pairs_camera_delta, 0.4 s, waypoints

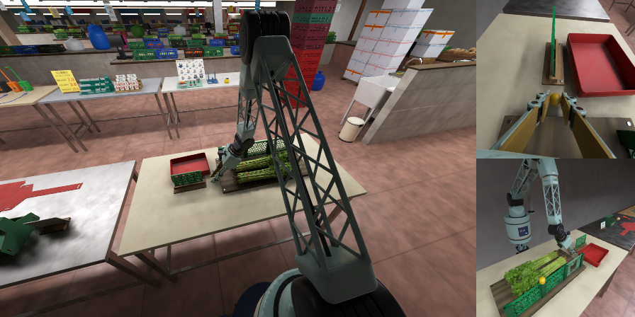R -155 122 1021, -56 67 49, -15 -66 73, 30. Camera 797, 0 -74 -68

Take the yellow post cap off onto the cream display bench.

position x=+0 y=+2 z=+1 rotation rx=+0.4 ry=+0.4 rz=-0.1 grip=-30
